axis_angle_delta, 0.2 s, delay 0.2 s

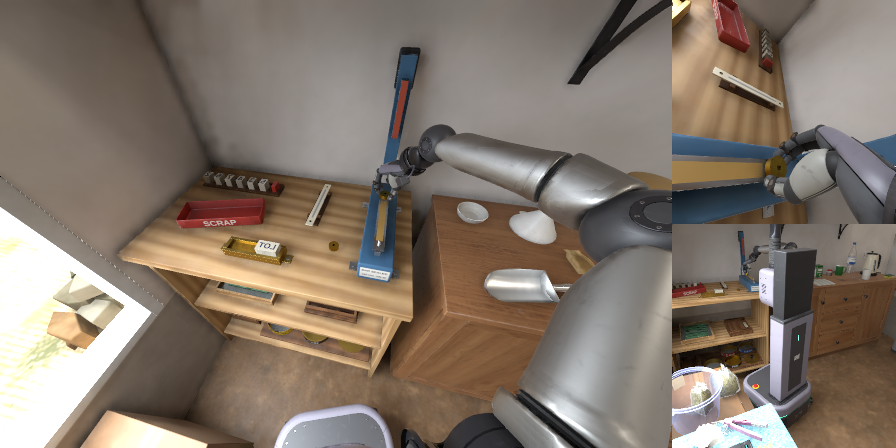R 598 -205 899, -1 -1 -100, 87 49 -2, 21, tips 11 23 104, 19 56 105, 5 56 104, -8 35 47. Base. Head -7 46. Camera 131 -13 1282, 69 -8 -72, -12 -99 0

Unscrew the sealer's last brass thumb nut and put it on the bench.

position: 0.0 -0.1 0.0; rotation: 0.02 -0.01 1.00 51.1; gripper: 0.7; thumb: 0.0 0.1 0.0; index: 0.0 -0.1 0.0; middle: 0.0 -0.1 0.0; ring: 0.0 -0.1 0.0
base: 0.0 0.0 0.0
head: -0.1 0.0
